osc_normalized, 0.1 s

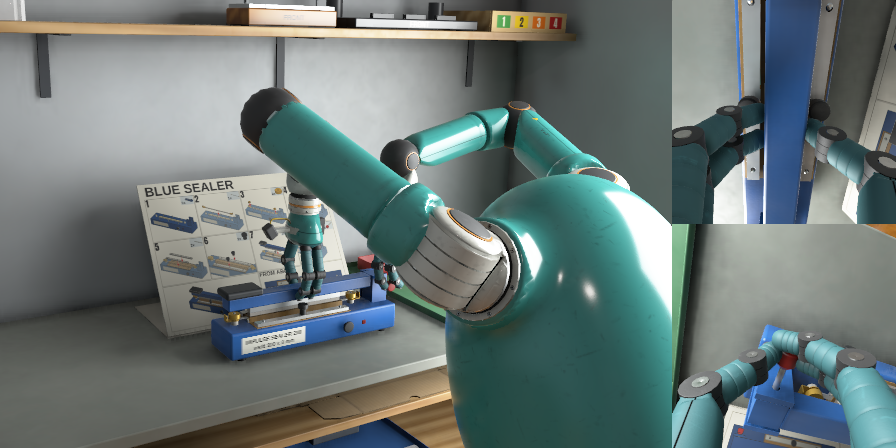R 397 -138 107, -1 1 -100, -7 100 1, 1, tips 0 -10 145, 12 -1 143, -12 16 147. L 509 6 102, 4 3 -100, 95 -31 3, 25, tips 0 22 145, 12 -20 146, -12 -20 146. Base. Camera -426 1056 578, 61 -75 -24, -77 -63 2

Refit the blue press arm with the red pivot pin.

[0.017, -0.004, -0.001, 0.000, 0.000, 0.000, 1.00, 0.000, 0.000, 0.000, 0.000, 0.000, 0.000, 0.000, 0.000, 0.000, 0.000, 0.000, 0.000, 0.000, 0.000, 0.000, 0.85, 0.000, 0.000, 0.000, 0.000, 0.000, 0.000, 0.000, 0.000, 0.000, 0.000, 0.000, 0.000]
